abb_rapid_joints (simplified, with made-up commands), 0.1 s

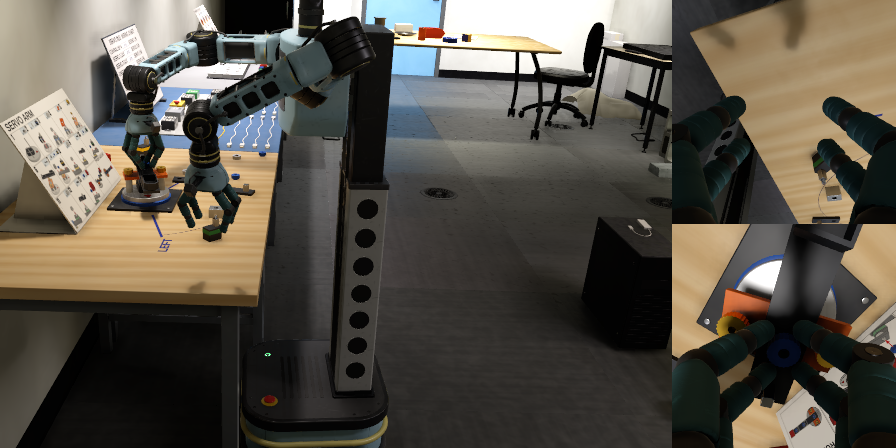R joints 88 20 -98 87 -91 81 -146, 482 -37 113, 0 0 -100, 84 55 0, 12, tips 19 -14 131, 19 14 131, -19 14 131, -19 -14 131. L joints 30 121 -55 123 114 -62 163, 280 438 136, -6 -17 -98, 94 -34 0, 54, tips 19 35 131, 19 -35 131, -19 -35 131, -19 35 131. Torso joints 703. Base. Camera 201 1788 674, -12 -92 -37, -99 11 6
T_ROB_R: MoveAbsJ [88.4,20.3,-97.9,87.2,-91.2,81.3,-146.1], v10, fine, tool0;
T_ROB_R: g_MoveTo 12.1;
T_ROB_R: Set_thumb [18.8,-14.1,131.0];
T_ROB_R: Set_index [18.6,14.2,131.1];
T_ROB_R: Set_middle [-18.6,13.8,131.3];
T_ROB_R: Set_ring [-18.6,-14.1,131.0];
T_ROB_L: MoveAbsJ [30.4,120.6,-55.0,123.2,114.3,-61.9,162.5], v10, fine, tool0;
T_ROB_L: g_MoveTo 54.2;
T_ROB_L: Set_thumb [18.6,35.2,131.3];
T_ROB_L: Set_index [18.6,-35.2,131.4];
T_ROB_L: Set_middle [-18.6,-35.2,131.4];
T_ROB_L: Set_ring [-18.6,35.2,131.4];
Set_torso [702.9];
Set_base [0.0,0.0,0.0];

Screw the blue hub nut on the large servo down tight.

T_ROB_R: MoveAbsJ [88.4,20.3,-97.9,87.2,-91.2,81.3,-146.0], v10, fine, tool0;
T_ROB_R: g_MoveTo 3.2;
T_ROB_R: Set_thumb [18.8,-9.2,131.0];
T_ROB_R: Set_index [18.6,9.2,131.1];
T_ROB_R: Set_middle [-18.6,7.8,131.3];
T_ROB_R: Set_ring [-18.6,-9.1,131.0];
T_ROB_L: g_MoveTo 54.3;
T_ROB_L: Set_thumb [18.6,34.6,131.5];
T_ROB_L: Set_index [18.6,-35.3,131.5];
T_ROB_L: Set_middle [-18.6,-35.3,131.5];
T_ROB_L: Set_ring [-18.6,35.3,131.5];
